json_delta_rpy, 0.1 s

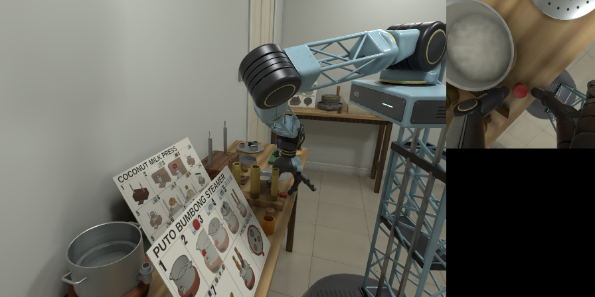R 372 -169 28, 3 -9 -100, -95 -32 0, 43, tips 0 -35 176, 30 125 157, 0 32 178, -30 125 157. Base. Camera 580 897 605, 4 -94 -34, -100 -4 -1

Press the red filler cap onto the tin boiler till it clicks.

{"arm": {"grip": 0.15, "thumb": {"thumb_x": 0.0, "thumb_y": 3.6, "thumb_z": 0.0}, "middle": {"middle_x": 0.0, "middle_y": -2.6, "middle_z": 0.0}}}
